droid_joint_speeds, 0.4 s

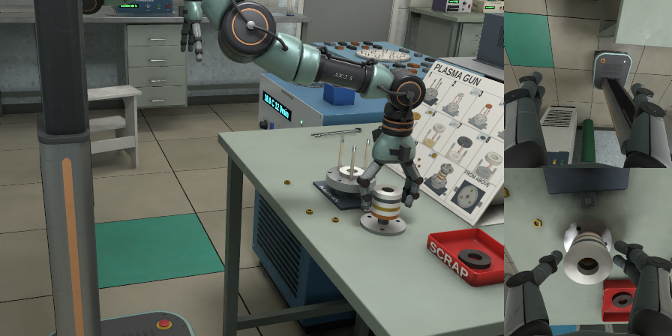R joints 22 25 53 24 -78 -14, 497 -465 59, 0 1 -100, 100 -2 0, 76, tips 0 -47 145, 12 46 146, -12 46 146. L joints -23 31 139 30 -110 114, 276 290 225, 0 0 -100, 0 -100 0, 126, tips 0 75 145, 12 -74 147, -12 -74 147. Torso joints 945. Base. Camera -148 -1393 554, 32 87 -37, 94 -33 4

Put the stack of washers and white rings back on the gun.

[0.07, -0.04, -0.23, -0.04, 0.15, -0.06, 0.39, 0.000, 0.000, 0.000, 0.000, 0.000, 0.000, 0.000, 0.000, 0.000, 0.00, 0.00, 0.00, 0.00, 0.00, 0.00, 0.00, 0.000, 0.000, 0.000, 0.000, 0.000, 0.000, 0.000, 0.000, 0.000, 0.000, 0.000, 0.000, 0.000]
